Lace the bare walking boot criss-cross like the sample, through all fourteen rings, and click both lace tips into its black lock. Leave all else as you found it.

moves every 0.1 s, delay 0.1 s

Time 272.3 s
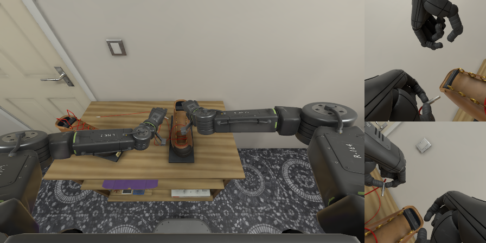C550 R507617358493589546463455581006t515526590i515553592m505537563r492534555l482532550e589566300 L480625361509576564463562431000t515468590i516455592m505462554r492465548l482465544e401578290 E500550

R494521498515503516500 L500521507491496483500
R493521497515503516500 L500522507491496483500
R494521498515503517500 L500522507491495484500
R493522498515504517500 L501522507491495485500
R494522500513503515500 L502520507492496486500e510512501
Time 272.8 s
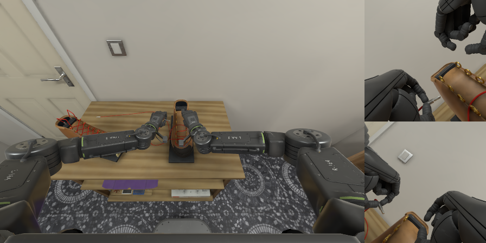C550 R504626359476572565482431570006t515526590i515553592m505537563r492534555l482532550e588585294 L481635365525581553485558420000t515469590i516455592m505462554r492465548l482465544e404585288 E500550

R493521502511503513500 L504518507493496487500e510510502
R492519506509502509500 L506515506494497489500
R491518508506501506500e478514500 L508513506495498492500
R492516510 L510509504
R493514510 L511506503499499498500
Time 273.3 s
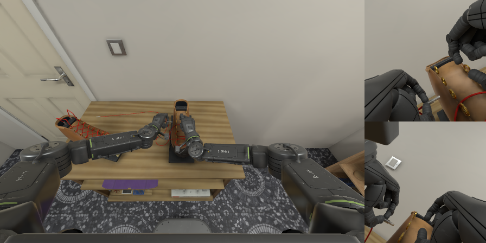C550 R500635362468557575496420559006t515526590i515553592m505537563r492534555l482532550e580597290 L483642368537581546498551414000t515469590i516455592m505462554r492465548l482465544e408590289 E500550

R495510509 L509503502
R497506505 L506502501
R499503502
L502499499
hold
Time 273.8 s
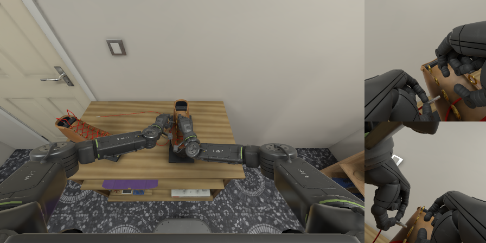C550 R498639365468557575496419559006t515526590i515553592m505537563r492534555l482532550e575599290 L486644369537581546499550413000t515469590i516455592m505462554r492465548l482465544e412592289 E500550

R500499499
hold
hold
hold
hold
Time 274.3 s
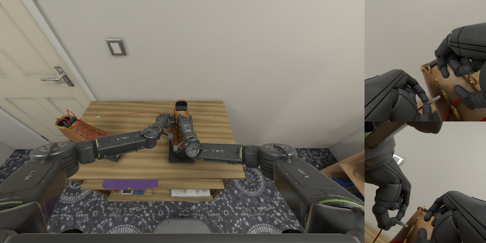C550 R498639365468557575496420559006t515526590i515553592m505537563r492534555l482532550e574599290 L486644369537581546499550414000t515469590i516455592m505462554r492465548l482465544e412592290 E500550

R500499499
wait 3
R500500500501501501500 L501500500
R499501502 L503500500
R499503503500502500500 L505500500
R498504503500503500500 L506500500
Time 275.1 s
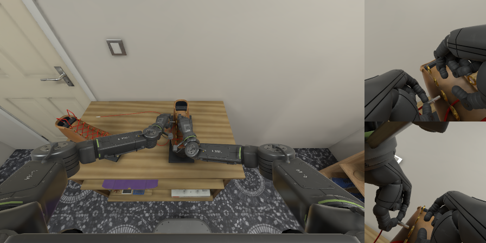C550 R498639366468556576497419559006t515526590i515553592m505537563r492534555l482532550e574599290 L487644369537581546499550414000t515469590i516455592m505462554r492465548l482465544e413592290 E500550

R498505503500503500500 L508499499
R498505504500503500500 L509498498
R498505504500503500500 L510498497
R499504503 L509498498
R500503502501502500500 L507498498
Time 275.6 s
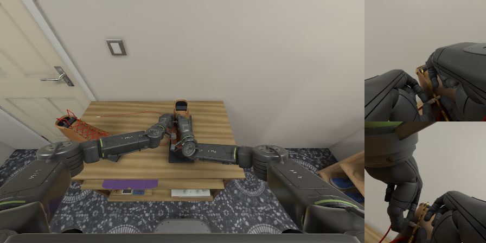C550 R497642368472557577500419559006t515526590i515553592m505537563r492534555l482532550e570601290 L491644369537581546499550413000t515469590i516455592m505462554r492465548l482465544e415593291 E500550

R499502501 L505498498
hold
hold
hold
Lt501497499i501505497
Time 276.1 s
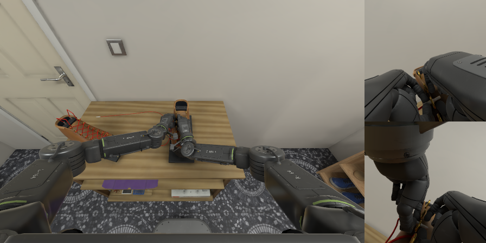C550 R496643369473556578501419558006t515526590i515553592m505537563r492534555l482532550e567602290 L492644369537581546499550414000t515469590i516455592m505462554r492465548l482465544e416593291 E500550

Rt500502500i500497500
R501500500t500504500i500495500
Rt500504500i500495500
Rt500503500i501495500
Rt500502500i501495500
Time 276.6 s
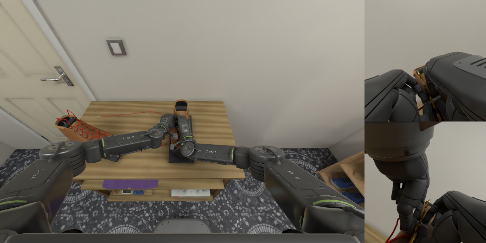C550 R497643369473556578500419558001t515529591i515548592m505537563r492534555l482532550e567602290 L492644369537581546499550414000t515469590i516456592m505462554r492465548l482465544e416593291 E500550

Rt500498500i501495500
Ri500495499
Rt500500499i500499499
Rt500505498i500497498m500500499r500500499
Rt501507498i501496498m500500497r500500497l500500498
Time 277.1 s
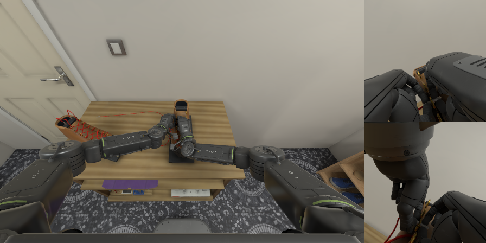C550 R497643369473556578501419558000t515529590i516543592m506537563r492534555l482532550e567602290 L492644369537581546499550414000t515469590i516456592m505462554r492465548l482465544e416593291 E500550

hold
Rm500500497l501500498
Rm500500497r500500498l501500498
R501499498r500500498
Rm500500497r500500498l500500498
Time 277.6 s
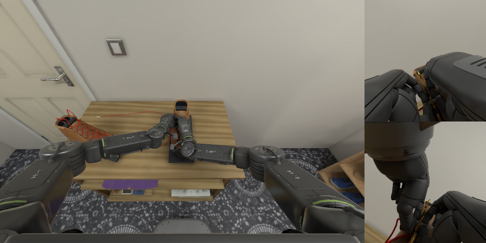C550 R497643369473556578501419558000t515531590i516543592m506537558r492534552l483533547e567602290 L492644369537581546499550414000t515469590i516456592m505462554r492465548l482465544e416593291 E500550

hold
R501499499m500500497r500500498l500501499
hold
hold
Lt500498499i500502499
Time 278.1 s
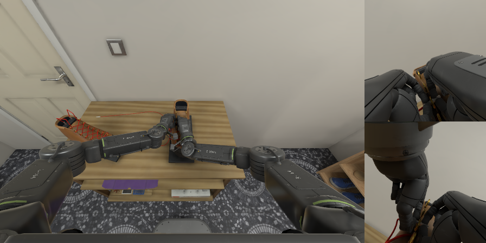C550 R497643369473556578501419558000t515531590i516543592m506537554r492534550l482533545e568602290 L492644369537581546499550414000t515469590i516456592m505462554r492465548l482465544e416593291 E500550

Rr500501499l500501499 Lt499500500i500500501
Lt500501500i500499500
Lt500502500i500498500
Lt500502500i500498499
Lt500503500i500497500
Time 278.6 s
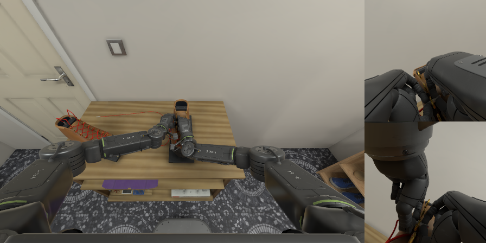C550 R497643369473556578501419558000t515531590i516543592m506537554r492535549l482534544e568602290 L492644369537581546499550414000t515471591i516454592m505462554r492465548l482465544e416593291 E500550

Lt500504500i499494500m500501503r500500502l500501502
Lm500501505r500500503l500501503
Lt500501500i499496500m500501506r500501503
Lm500500505r500502503
Lr500502503l500500501
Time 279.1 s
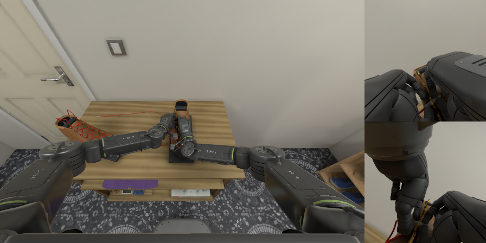C550 R497643369473556578501419558000t515531590i516543592m506537554r492535549l482534544e568602290 L492644369537581546499550414006t515475591i515448592m505464560r492466551l482466547e416593291 E500550

Lm500500502l500500501
L501499499r500499503l501501503
hold
Lr500499501l500500501
Ll500500501
R502499498500501500500 L499498498
R504498498 L498496497i499500500
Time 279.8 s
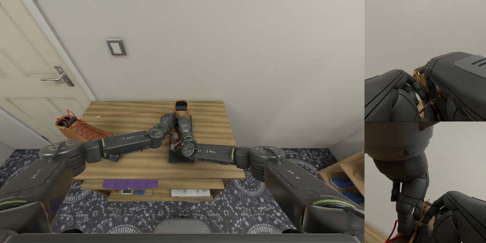C550 R497643369473556578501419558000t515531590i516543592m506537554r492535549l482534544e568602290 L492644369537581546499550414006t515474591i515447592m505464562r492466555l482467549e416593291 E500550

R507498498500501499500 L495492496498500500500
R509497498500501498500 L493489495495500500500
R510497498500502498500 L491488496491500500500
R511497498 L491487497487500500500e490473510
R510497498 L492488499486500500500e492471512
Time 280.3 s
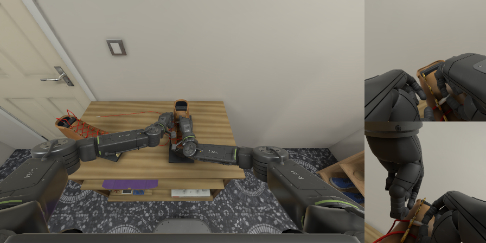C550 R500642368475557579500419559000t515531590i516543592m506537554r492535549l482534544e570601290 L490641367537583542499546411006t515474591i515447592m505464562r492466555l482467550e413589291 E500550

R508498498 L495490498488500500500
L496494498492500500500
hold
hold
hold
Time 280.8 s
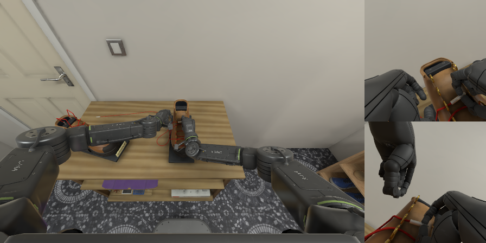C550 R503642368476557579500419559000t515531590i516543592m506537554r492535549l482534544e573601289 L487637367537588529499531405006t515474591i515447592m505464562r492466555l482467550e410581295 E500550

hold
R502498498501502501500 L498496498500500499500
R504497496501504502500e498499501 L495493496500500498500
R505496494501506501500e499500500 L492491494500500497500
R505495494501507500500e499502498 L490490493500500496500
